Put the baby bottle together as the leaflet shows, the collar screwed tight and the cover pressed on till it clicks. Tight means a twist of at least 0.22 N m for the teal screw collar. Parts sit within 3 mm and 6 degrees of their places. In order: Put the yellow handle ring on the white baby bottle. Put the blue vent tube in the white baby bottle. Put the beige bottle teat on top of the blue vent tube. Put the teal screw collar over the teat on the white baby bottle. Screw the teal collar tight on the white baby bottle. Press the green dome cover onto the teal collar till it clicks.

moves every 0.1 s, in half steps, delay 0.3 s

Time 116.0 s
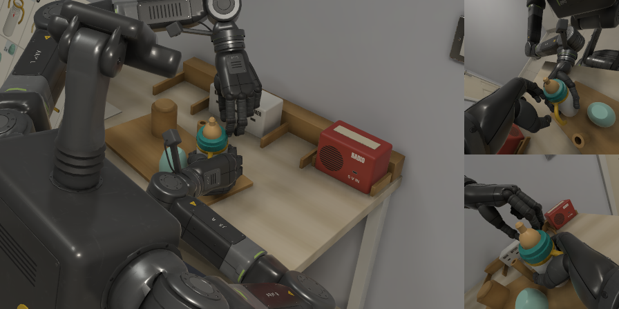C534 R507717566487530594599495516039t511517624i521571625m505571626r488579622l473582609e545720466 L514700568503600500471501596037t515479624i523428625m506427626r490460566l479461560e436663578

hold
Rt503511499i500498500 Li503498500
Rt503510499i500499499l500498500
L499498498500500500500
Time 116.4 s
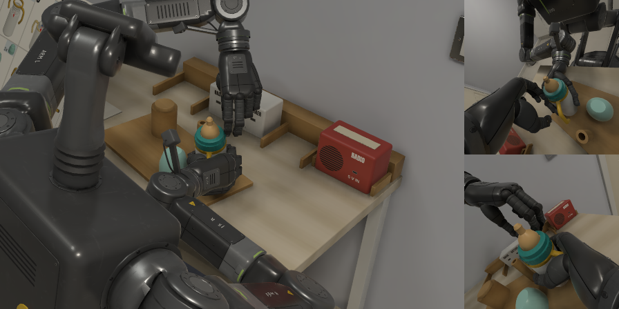C534 R507717566487530594599495515039t511517624i521570625m505571626r488580622l473582609e545719466 L514700568503600500478501598037t515479624i523428625m506427626r490460566l479461560e438663578

Rr500497500 Li503498501
hold
hold
hold
Rt503513498i500498500m499496498l500498501 Lt500506500i502491500m500494499
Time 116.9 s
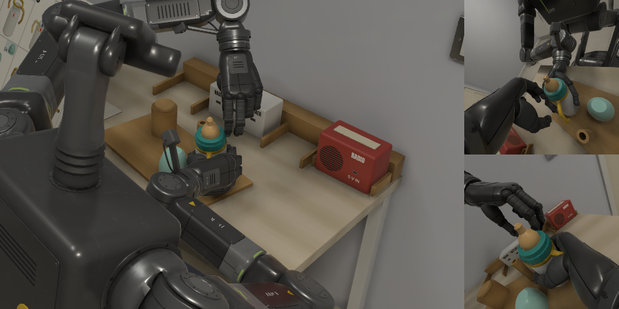C534 R507717566487530594599495515038t511517624i521569624m505571626r488579622l473581609e545719466 L515700568503600500478501598037t515479624i524428626m506427626r490460566l479461560e438663578

Lt500512500i503484500m500488500
Li503482499
Rm500495498r499496499l500499500 L496498495i503482499m500494500
Rt502511499l499500500 Li503483499
Rr500497500 Li503484499
Rt501510499i499500500m500496499l500499500 Li504485499
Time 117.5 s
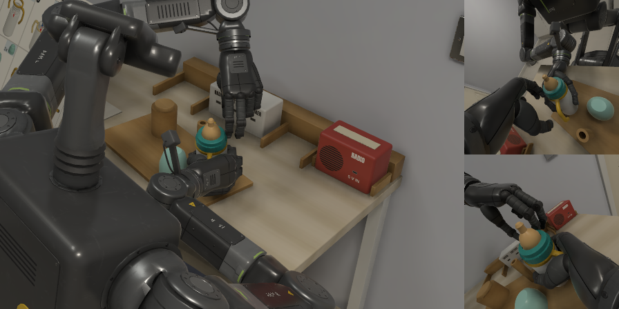C534 R507717566487529595599494515036t512519623i521568624m504572625r488579622l473581609e545720466 L515700568503600500478501598058t515490624i523420625m506416626r490460566l479461560e438663578

hold
hold
Li503499500
Rt500509499i501499500 Li501504501
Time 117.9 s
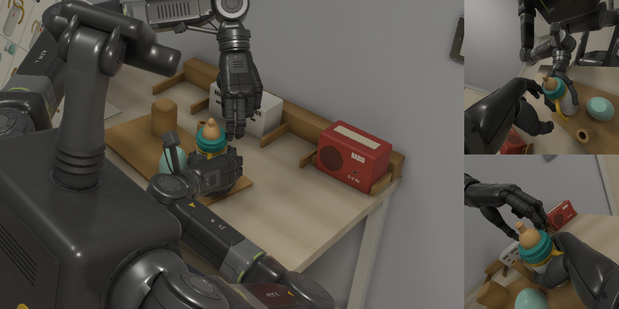C534 R507717566487530595599494515037t513518624i521569624m505572625r488579622l472582609e545720466 L515699568503600500478501598066t515491624i524405624m506415625r490460566l479461560e438663578

Li501507501
L498500499502488501500i500509501
L496502499502468501500i500510501
L494504500501444502500i499510501
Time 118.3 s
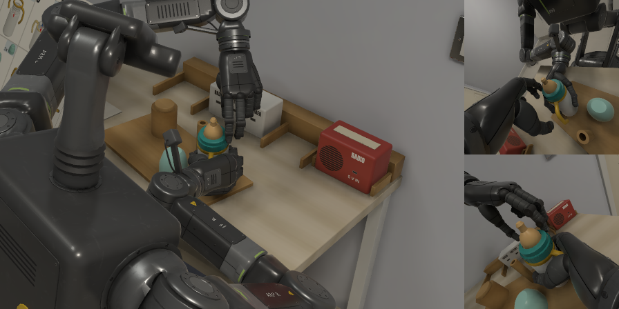C534 R507717566487530594599495515037t512519624i521569625m505572625r488579622l472581609e545719466 L515699567503600499478501598067t515491624i526404624m506415625r490460566l479461560e438663578

L496504501500426500500i499511501e426500502
L498502501500416500500i499510500
Rt499508499l501500500 L499496498500410500500i499505500
Ri499500500 L499494496498410499500i499499500e433486492
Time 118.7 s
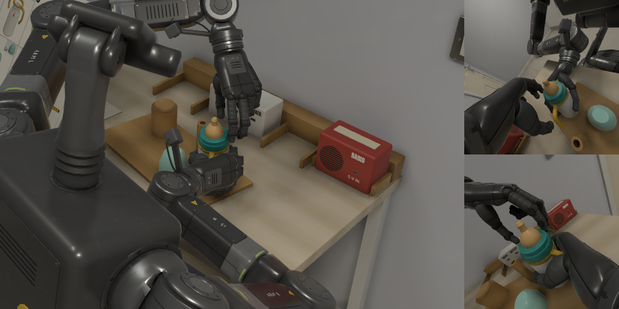C534 R508717566487531594599496516037t513519624i521569625m505572625r488579622l472581609e545719466 L514700568502600500449501586062t515491624i525414625m506415625r490460566l479461560e429663578

L499496496499410498500t500499500i499501500m500501500
L501496498499424498500t500494500i500505500m500505500
Rt499507500m500497499l499500500 L501498498499440498500i500505500
Rt499506500i501500500 L501498498498460499500t500495500i500505500m500505500
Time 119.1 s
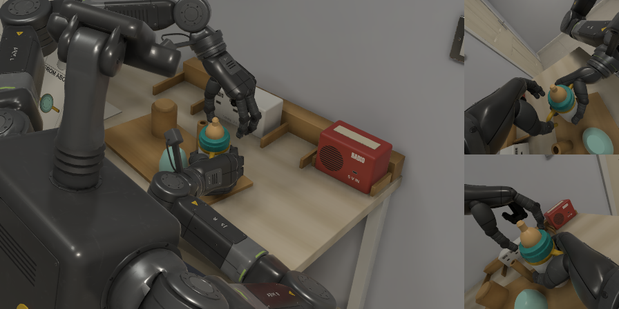C534 R508717566486531594599496516037t512519624i521570625m505572625r488579622l473582609e546719466 L514700568501600501409501542060t515491624i524418625m506415625r490460566l479461560e416660577

Rt499507499 Lt500496500m500505500
Lt500496500
Ri500499500 Lt500493499i500504499m500503499r500500499l500500499
Lt500499500i500501500m500501500l500499500
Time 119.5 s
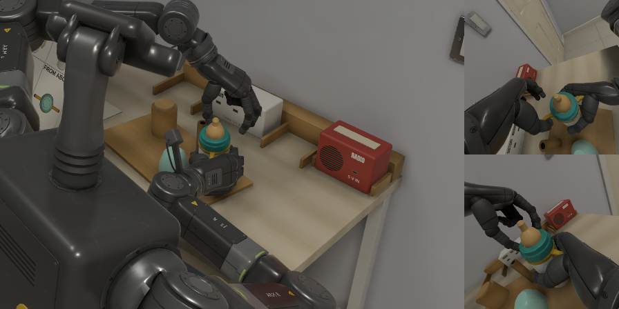C534 R508717566486530594599496516037t512519624i521570625m504572625r488579622l472582609e546719466 L514700568502600500401502513047t515485624i524424625m506422625r490460566l479461560e412659576

Rt498507499m500496499 Lt500494499i500503499m500504499
Lt500501501i500498501m500500501l500500501
hold
Lr500500501
Lt500499500i500501500m500501500
L501498498502508499500t500493499i500504499m500504499r500500499l500500499
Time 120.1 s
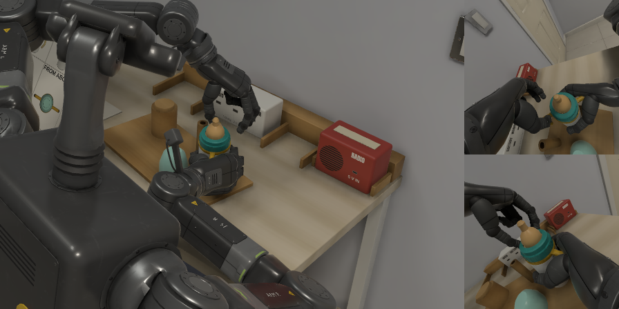C534 R508717566486530594599496516037t512519624i521570625m504572625r488579622l472582609e546719466 L514700568502600500401502513041t515481625i524425626m506425626r490460566l479461560e412659576

Rt499506500 L501498498502516499500t500498500i500502500m500501500r499500500
L499498498500524500500i500501500m500501500
Rm500497499 L499498498500530500500e507502502
Rt499505499m500498499 L499496496500532500500
Rt500504499i500501500r500499500 L499496498502532499500
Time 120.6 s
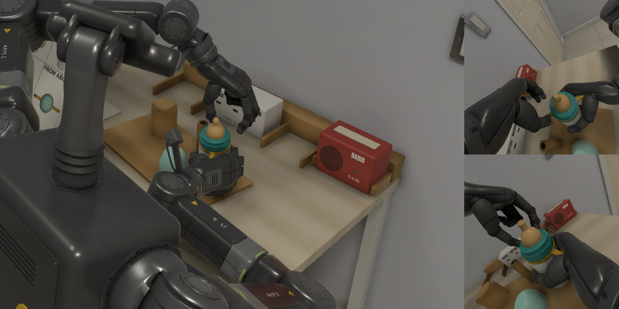C534 R508717566486530594599496516037t512519624i521570625m504572625r488579622l472582609e546719466 L514700568502600501402502520036t515478624i524427625m506427625r490460566l479461559e413660577

L501496498502532499500t499501500
Rt500505500m500497499r500498499 L501498498500532500500
Rt499508499i500497499m500496499r500497499 L501498498500532500500t499500500
Rt499510499m500495499l500499500 L499498498500532500500
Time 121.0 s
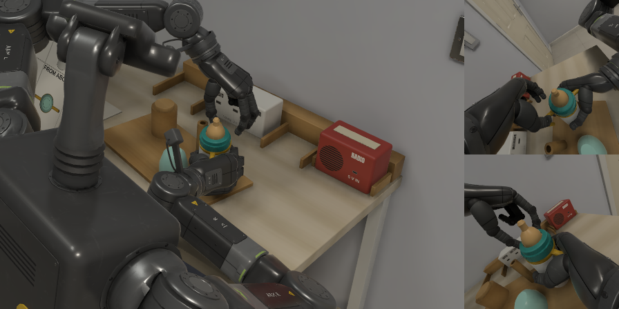C534 R508717566486531594599496516038t513519624i521571625m504572625r488580622l472582609e546719466 L514700568502600501409502541037t515479625i524427626m506427625r490460566l478461559e416660577

L499498498502532501500
Rt499508499i500499500 L499498498502532501500
Rt499507499 L501500496500532500500e528500503
Rt498506499i500500501 L501498496500532500500
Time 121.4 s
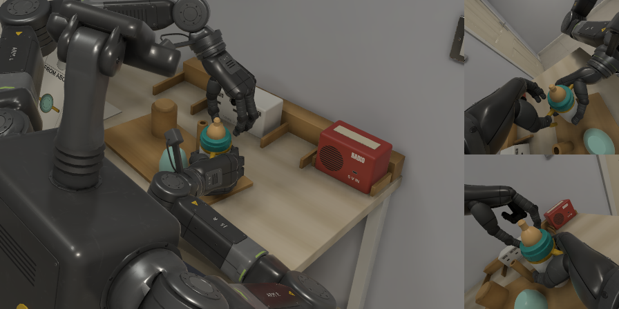C534 R508717566487531594599496515036t513520624i521570624m504572625r488580622l472582609e546719466 L514700568502600500420502560038t515480625i524427626m506427625r490460566l478461559e420662578

Rt499505500i500500501m500496499l501500500 L499498498500532500500
Rt499504500m500497499 L499498498500532500500t499498499
Rt500504500i499500500m500498499r500499500 L499500498500532500500
Rt501503500i500501500 L501500496502532501500
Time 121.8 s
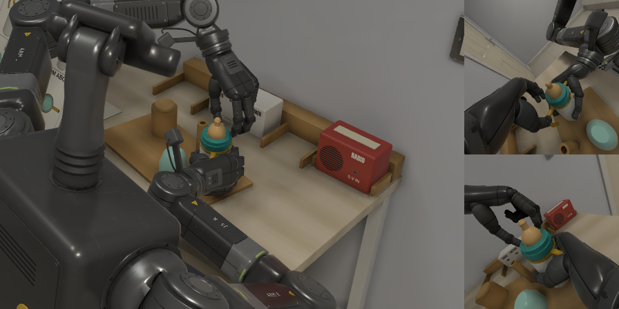C534 R508717566487531594599496515037t513520624i521571625m504572625r488580622l472582609e546719466 L514700568502600500434501576038t515480625i523427626m506427625r490460566l478461559e425662578

Rt501502500m500499500 L499498496502532501500i501501500
Rl499500500 L499498496501534502500
Rt501504500i500499500m500497499r500498500 L498500499501534502500t501501501i501501500e530496498
Rt501508499i500498499l500499500 L498500499501532502500
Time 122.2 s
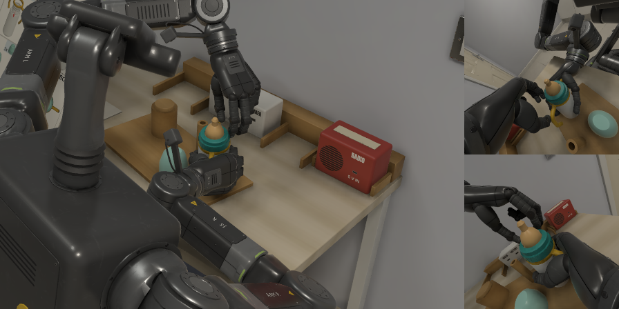C534 R507717566487530594599495516039t512518624i521572625m504572625r488580622l473582609e545719466 L514700568502600500452501588036t514478624i523427625m506427625r490460566l478461559e431663578

Rt502511498i500496499m500496498r500497500 L497500497502526499500
Rt502512498 L497500497502520499500
Rt502515498i500496499m500495498r500496499l500498500 Li502500500
Rt502516498
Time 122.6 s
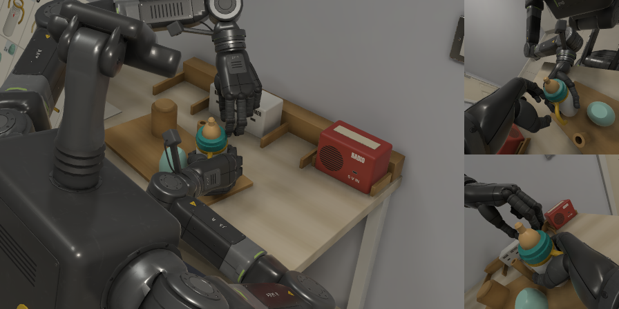C534 R507717566486530594599495516039t512517624i521570625m505572625r488580622l472582609e545720466 L514700568502600500472501596037t515479625i523427625m506427625r490460566l478461559e437662578

Rt502515498m500494498 Li503500500
Rl500497500
Rt502513498i499500500m500495498 L499498498500500500500
hold
Li502499500
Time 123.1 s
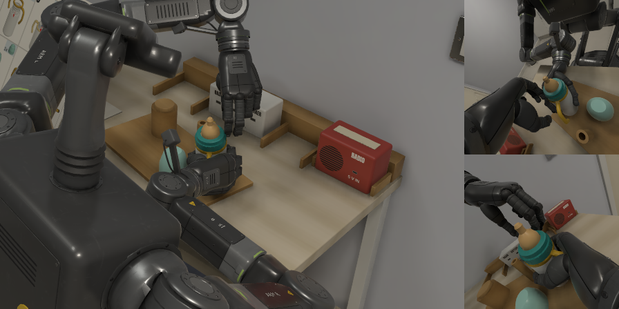C534 R507717566487530594599495516036t511518623i521567624m505571625r488579622l472581609e545720467 L515700568503600500478501598037t515479625i523428625m506427625r490460566l478461559e438662578

L497498497i502499500
hold
Rt502513499 Lt500504500i502494500m500496500
Lt500510500i502487500m500490500
Lt500511500i502483500m500489500
Li503482500
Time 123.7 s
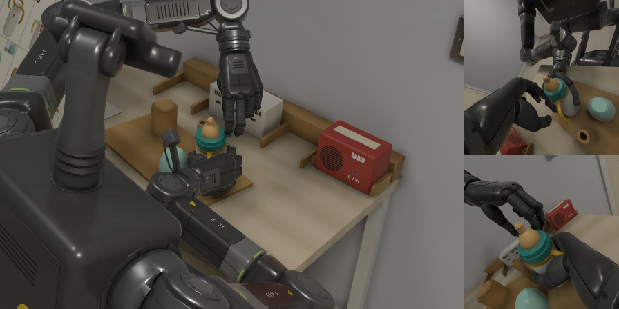C534 R507717566487530594599495515036t512518623i520568624m505571625r488579622l472581609e545720467 L515700568504600500478501597038t515480625i524427625m506426625r490460566l478461559e438662578

Li503483500
Li503485499
Rt499513498i501498500 Li503485499
hold
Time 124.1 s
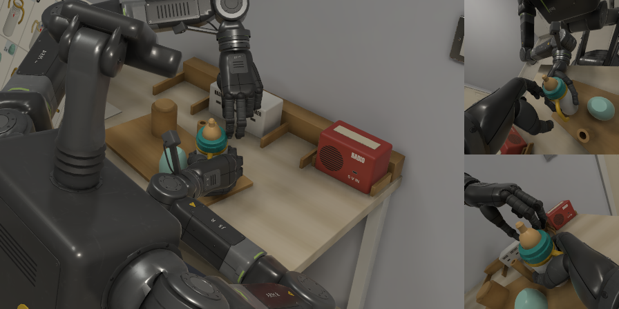C534 R507717566487529595599494515036t513518624i520568624m505572625r488579621l472581609e545720466 L515700568504600500478501597058t515490625i523419625m506416625r490460566l478461559e438662578

Li503492499
Li503499500
Li502502500
Rt499511499i500499500l501497500 Li501505501
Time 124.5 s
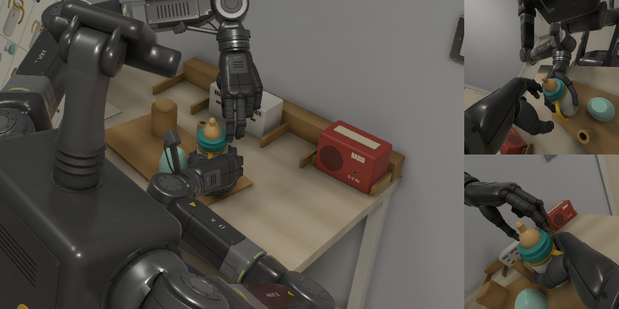C534 R507717566487530595599495515036t513519624i521568624m505572625r487579621l472581609e545720466 L515699568504600500478501598066t515491625i525405625m506416625r490460566l478461559e438662578

Rm499495499r501497500 L498500499501492502500i500507501
Rt498511499i499500500 L496502499501474504500i500508501
Rt498511499 L494504500501450504500i500509501
Rt498509499m500496499l502498500 L494504500501430502500i500510500
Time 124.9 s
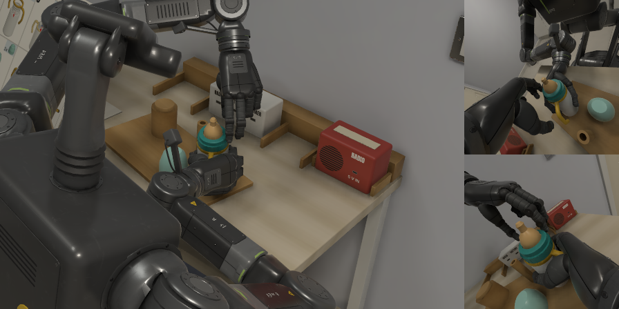C534 R507717566487530594599495515037t512518624i521568624m504572625r487579621l472580609e545720466 L515699567503600500477501597065t515491625i525406625m506416625r490460566l478461559e438662578

Rt499508499i501501500m501497499 L496502499500416500500i499509500e421494500
Rr500498500 L499496498499412498500i499506500
Rt499507499 L501494498499410498500i499500500
Rt499507499m500496499 L501496498499410498500i499498500
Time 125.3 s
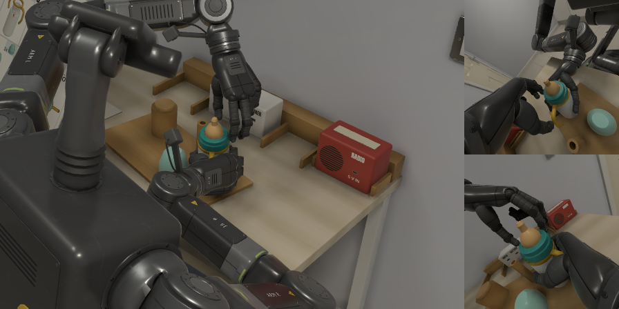C534 R508717566487531594599496516037t512518624i521569625m504572625r488579622l472580609e546719466 L514701568501600500440500580060t515491625i525416625m506416625r490460566l478461559e427663578

Ri499500500 L499496498499420498500t500496500i500505500m500505500e452484491
Rt498508499i499499500 L499496496499436496500t500491500i500505500
Rr500497500 L501496496499456498500t500496500i500505500m500505500
Lt500496500i500504500m500505500
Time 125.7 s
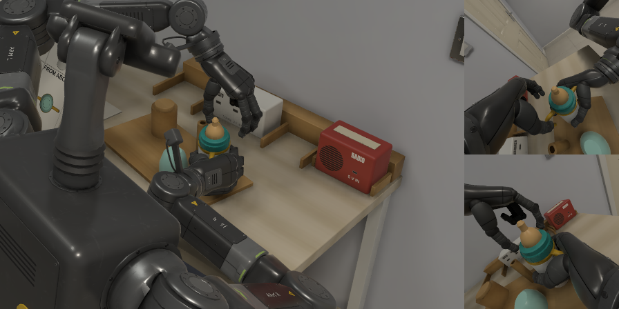C534 R508717566486530594599496516037t512519624i521570625m504572625r488579622l473580609e546719466 L514700568501600501405501533058t515490625i524418625m506416625r490460566l478461559e415660577

L501498498500492500500t500499499i500501500m500501499
Lt500490499i499505500m500504499r500500499l501500499
Rr501497499 Lt500498500i500501500m500502500r501500500l501500500
Lt500491499i500505500m500505500r500500499l500500499
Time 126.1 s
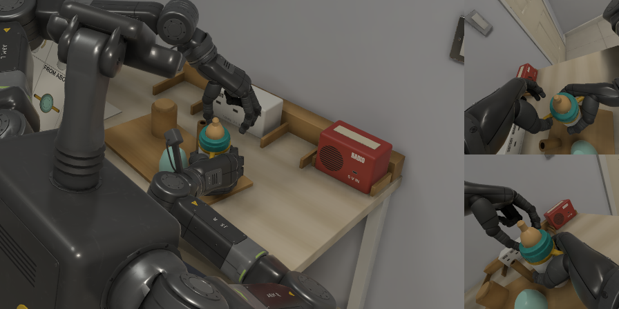C534 R508717566486530594599496516037t512519624i521570625m504572625r488579622l473580609e546720466 L514700568502600501401502513046t515484625i524424625m506423625r490460566l478461559e412659576

Lt500503500i500499500m500500501r500500501l500500501
hold
Rt499507499i501500500r500498500l500498501
L499498498500502500500t500499500i500501500m500502500
L499498498500508500500t500493500i500503500m500504499r500500499l500500499
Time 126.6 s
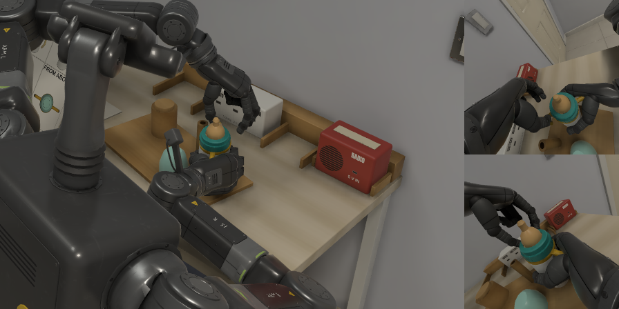C534 R508717566486530594599496516037t512519624i521570625m504572625r488579622l473580609e546720466 L514700568502600501401502513038t515479624i524427625m506426625r490460566l479461559e412659576

Rl501500500 L499498498500516500500t500499500i500501500m500502499l501500500
L499496498500524500500t500494499i500503500m500504499
L501496498500532500500t500502500i501500500m500499500
Rt499506499i499500500 L501498498502534499500e518502503
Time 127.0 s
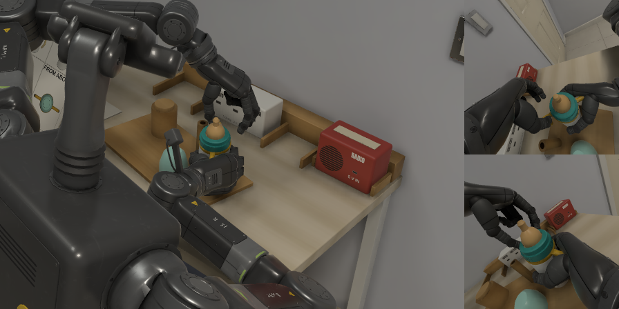C534 R508717566486530594599496516037t513519624i522570625m504572625r488579622l472580609e546720466 L514700568502600500401502516036t515478624i523427625m506428625r490460566l478461559e413659576

L499498498502536499500i500499500
L499498498502536499500
L499498496500536500500t499500500
Rt498507500i500499500 L501498496501536502500
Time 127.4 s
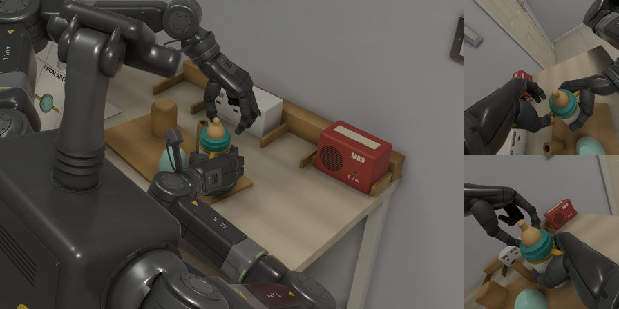C534 R508717566486531594599496516037t513519624i521570625m504572625r488579622l473581609e546719466 L514700568502600501407502536036t516479624i524428625m506427625r490460566l479461559e415660577

L501498498501534502500
L501498498500534500500
Rt499505499i501500500m500498499r500499500 L499498498500534500500
Rt500504499i500501500 L499498498500536500500e530498502
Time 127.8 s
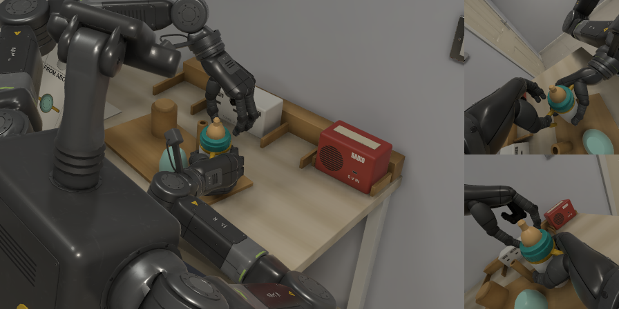C534 R508717566487531594599496516037t513519624i521571625m504572625r488579622l473581609e546719466 L514700568502600500419501558038t515480624i524428625m506427625r490460566l479461559e420662578

Rt500502499m500498499l500501500 L499498498502536499500
Rt500503500m500496499 L501498498502536499500
Rt499506500i500498500m500495499r500497499l500499500 L499500496501536502500
Rt500511499i500495499m500494498l500499500 L499498496501536502500t499498500
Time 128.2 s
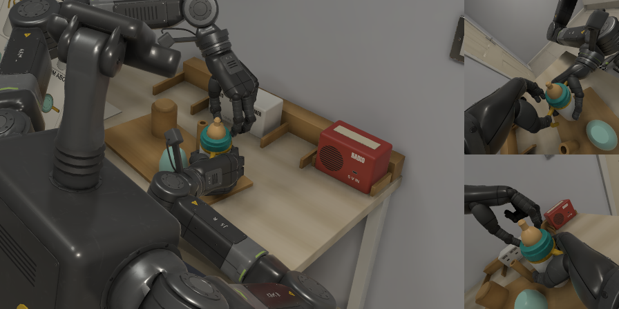C534 R508717566487531594599496515038t513519624i521572625m504573625r488580622l473581609e546720466 L514700568502600500434501575038t515480624i523427625m506427625r490460566l479461559e425662578

L499500496501536502500t500499500
Rt500510499i500498500m500496499r500497500l500499500 L499500496502536499500i501500500
Rt500508499i500501501m500497499 L499500496502536499500
Rm500496499 L497500497501530502500
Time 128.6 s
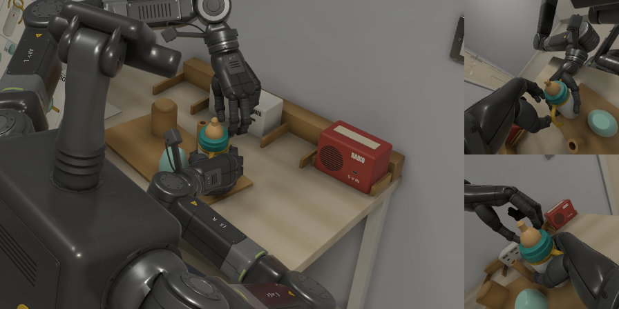C534 R507717566486530594599495516037t512519624i521569624m504572625r488579621l473581609e545720466 L514700568502600500454501589037t514479624i523427625m506427625r490460566l479461559e432663578

Rt501506499i500502500m500498499r500499500 L495500497501522502500i502500500e522494498
Rt501506499 L495500497501514502500
Rt501506500r500498500
Rt502509500i500499500m500497499 Li503499500
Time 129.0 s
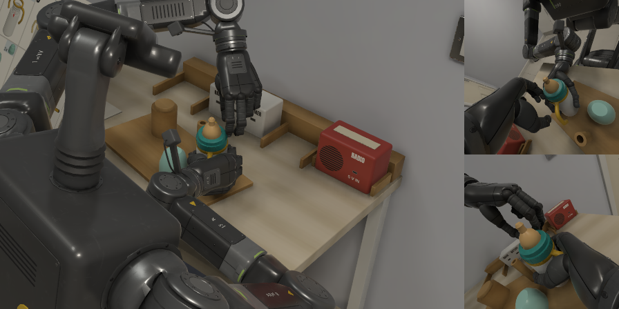C534 R507717566487530594599495516038t511518624i521570625m504571625r488579622l473581609e545720467 L515700568503600500474501597037t515479624i522428625m506427625r490460566l479461559e437663578

Rt503515498i500495499m500495498r500497500 Li503499501
Rt503520497i500493499m500494498
Ri500495499r499496499 L499498498500500500500i503499501
Rl500498500
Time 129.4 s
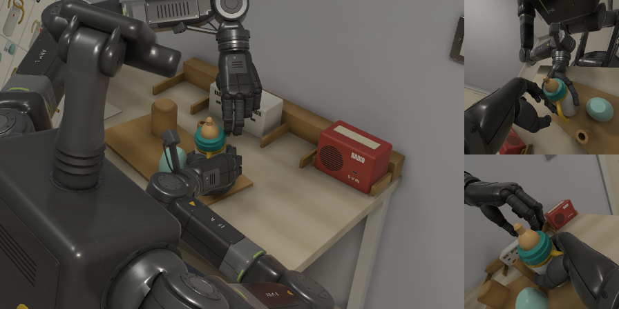C534 R507717566487530594599495515040t511516624i521570625m505572625r488579622l473581609e545720467 L514700568503600500478501598036t515479624i523428625m506427625r490460566l479461559e438662578

hold
Rm500494498 Li502499500
Rl499498500 Lt500501500
Rt503514498i499500500m500495498r500496500 Lt500507500i502492500m500494500
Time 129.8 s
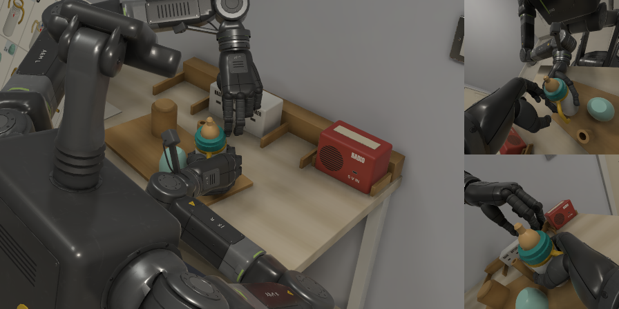C534 R507717566487530594599495515036t511518624i521567624m505571625r488579622l473581609e545720467 L515699568503600499478501598037t515479624i524428626m506427625r490460566l479461559e438662578

Rt502512499i500501500m500496499 Lt500512500i502484499m500488500
Rt502510499i500502500r500497500l500497501 Li502482499
Li503482499
Rt501509499l501498500 Li503484499
Rt500511499i500499500l501500500 Li504485499
Rt500512499 Li504485499
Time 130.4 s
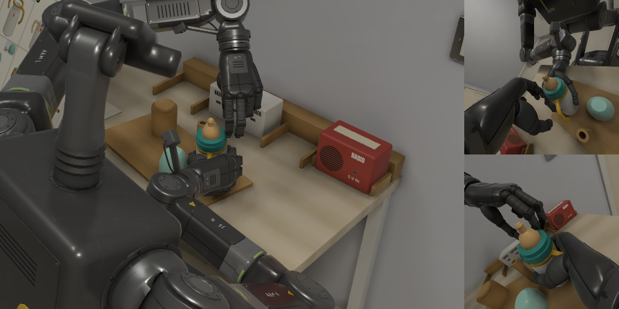C534 R507717566487530595599494515037t512518624i521569624m505572625r488579622l472581609e545720466 L515700568503600500478501598056t514490624i523420625m506416625r490460566l479461559e438662578

Rm499495498l500499500
Rr500496499l500499500
hold
Rt499511499 Li503498500
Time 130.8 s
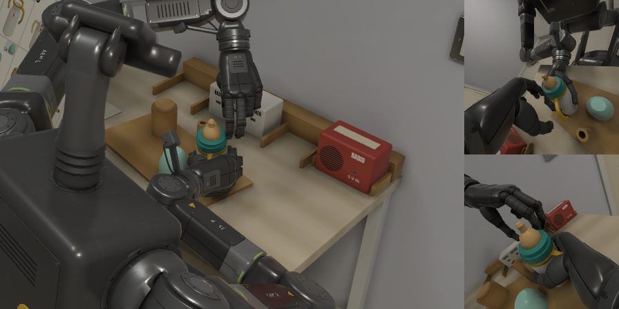C534 R507717566487529595599494515037t513518624i521569624m505572625r488579622l473581609e545720466 L515700568503600500478501598062t514491624i523414625m506415625r490460566l479461559e438662578

Rt499510499r501497500 Li502502501
L497502497502488501500i501505501
Rt499510499 L495504497503468503500i501506501
Rt499509499m500496499 L494504500501444502500i500508501
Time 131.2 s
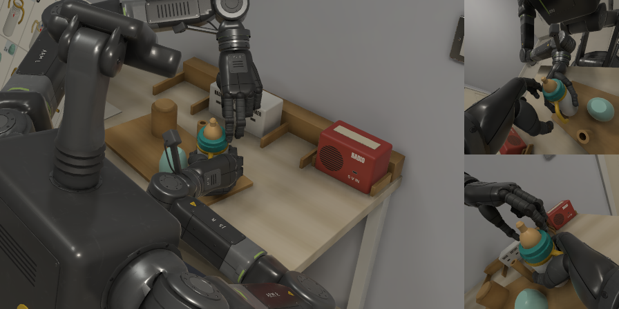C534 R507717566487530594599495515037t512518624i521569624m504572625r487579622l473581609e545720466 L515699568503600499478501598066t514491624i525404624m506415625r490460566l479461559e438662578

Ri500501500 L496502501501426502500i500509501e428500502
L498500501500414500500i499509501
L499496498499410498500e424486495
Ri500499500 L499498496498410499500i498501500
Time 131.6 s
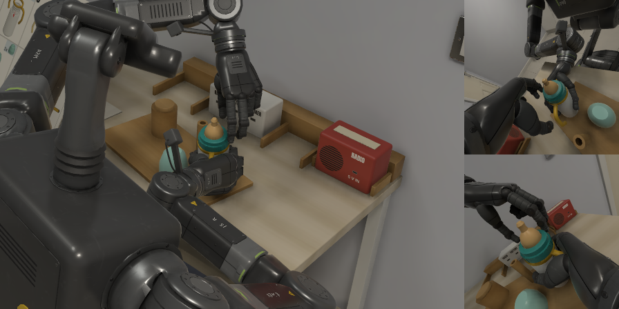C534 R508717566487530594599496515037t512518624i521569624m504572625r488579622l473581609e545719466 L514700568502600500455501589064t514491624i526410625m506415625r490460566l479461559e429663578

L499496496498412499500t501499500
L501496496499422498500t501495500i499505499m500505500
Rt499508499 L501496496499438498500i500504499
Rt499507499m501496499 L501498498499460498500t500495500i500505500
